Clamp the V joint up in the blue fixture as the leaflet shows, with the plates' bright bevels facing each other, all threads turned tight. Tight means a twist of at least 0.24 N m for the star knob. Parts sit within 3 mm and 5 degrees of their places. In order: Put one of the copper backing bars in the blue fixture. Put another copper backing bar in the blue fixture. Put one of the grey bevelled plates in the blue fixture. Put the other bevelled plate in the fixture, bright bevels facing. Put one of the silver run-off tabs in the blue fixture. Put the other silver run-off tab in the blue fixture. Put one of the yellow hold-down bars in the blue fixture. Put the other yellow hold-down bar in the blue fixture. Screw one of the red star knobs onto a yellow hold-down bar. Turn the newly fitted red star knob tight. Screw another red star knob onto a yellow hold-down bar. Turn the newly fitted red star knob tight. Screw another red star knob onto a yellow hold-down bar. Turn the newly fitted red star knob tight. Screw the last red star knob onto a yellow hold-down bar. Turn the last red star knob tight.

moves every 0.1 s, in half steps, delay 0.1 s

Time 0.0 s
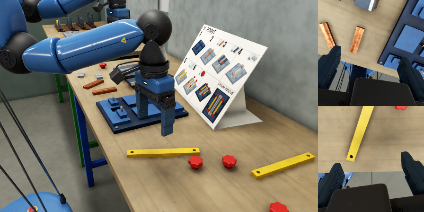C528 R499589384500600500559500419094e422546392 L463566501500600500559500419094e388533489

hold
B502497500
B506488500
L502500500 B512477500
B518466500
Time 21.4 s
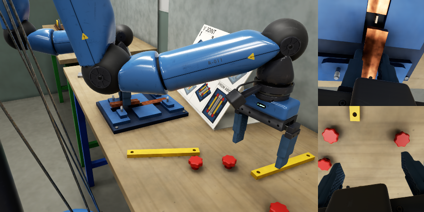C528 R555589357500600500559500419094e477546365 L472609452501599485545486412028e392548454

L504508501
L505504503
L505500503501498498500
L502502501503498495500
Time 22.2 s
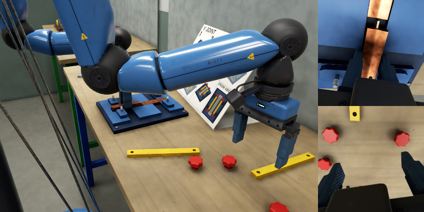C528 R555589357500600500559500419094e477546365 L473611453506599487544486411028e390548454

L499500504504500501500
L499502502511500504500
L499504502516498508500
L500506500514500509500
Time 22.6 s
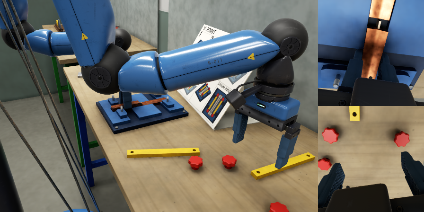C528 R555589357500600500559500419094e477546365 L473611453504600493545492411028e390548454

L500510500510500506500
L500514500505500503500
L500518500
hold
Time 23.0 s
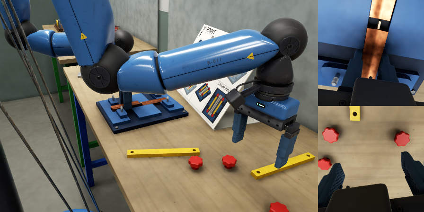C528 R555588357500600500559500419094e477546365 L473612453500600500545500411028e393548454

hold
hold
L498514499
L498510499
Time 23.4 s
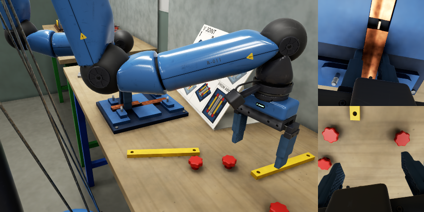C528 R555589357500600500559500419094e477546365 L473612453501600501545500411028e393548454

L498506499
L498500499
hold
L498502499
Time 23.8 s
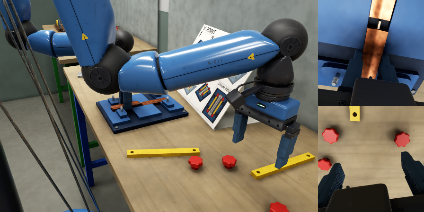C528 R555589357500600500559500419094e477546365 L473612453500600500545500411028e393548454

L500506498
L500512498
L500516498
L500518498
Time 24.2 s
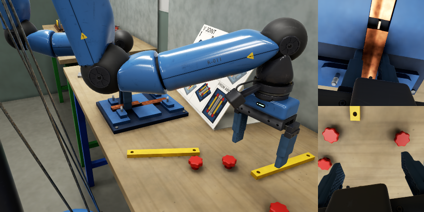C528 R555588357500600500559500419094e477546365 L473612453501600500545499411027e393548454

hold
hold
L498516499499500504509
L498512499
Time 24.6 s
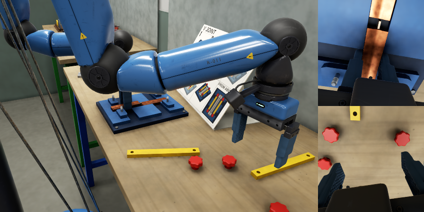C528 R555589357500600500559500419094e477546365 L473612453502600500545499411027e392548454

L498506499
L498500499501502504500
hold
L497498497
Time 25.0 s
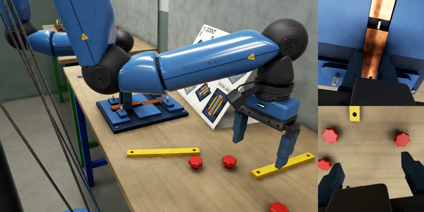C528 R555589357500600500559500419094e477546365 L472612453500600500545500411028e393548454

L498496499
L496496499
L496498499
hold
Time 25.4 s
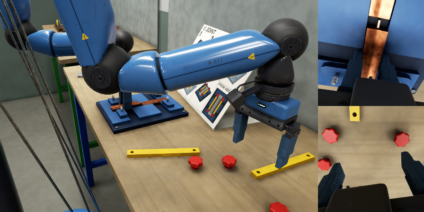C528 R555589357500600500559500419094e477546365 L472612452500600500545500411028e392548454

L496500499
L498502499
L498506499
L498508500
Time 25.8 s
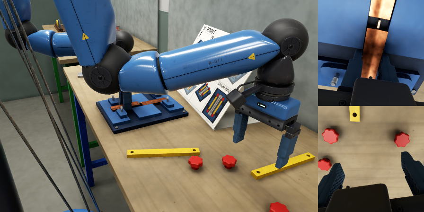C528 R555589357500600500559500419094e477546365 L472613452500600500545500411028e393548454

L498508500
L498506500
hold
L500500500
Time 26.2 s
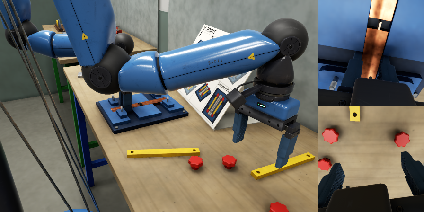C528 R555589357500600500559500419094e477546365 L472614453500600500545500411028e393548454

hold
hold
L500502500500500500510
L500502500500500500507
hold
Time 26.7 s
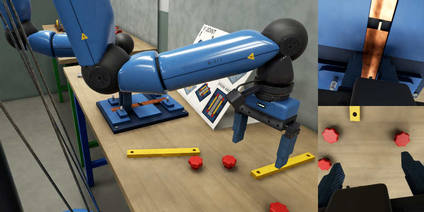C528 R555589357500600500559500419094e477546365 L472614453500600500545500411028e393548454

hold
hold
hold
L498494499
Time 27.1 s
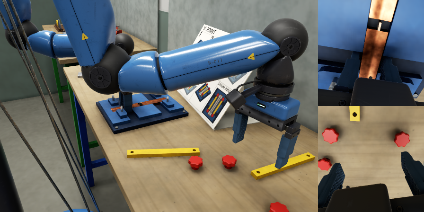C528 R555589357500600500559500419094e477546365 L472615453500600500545500411035e393548454

L498484499
L500470500
L501452504
L504444518500500500537
